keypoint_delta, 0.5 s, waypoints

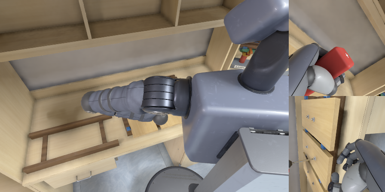R 274 770 490, -91 -12 40, 22 68 70, 10, tips 18 29 106, 18 65 108, 6 43 74, -10 40 66, -22 39 59. L 163 614 663, 77 2 63, 63 2 -77, 0, tips 21 -41 119, 22 -58 123, 4 -54 121, -13 -56 120, -27 -71 109. Base. Camera 1624, 0 72 69, 100 -1 0

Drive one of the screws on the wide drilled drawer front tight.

R500500501501502503499496497t500500500i500500500m500500500r500500500l501500500 L499511500499499499499499499t499477489i498515495m500500500r500500500l500502500
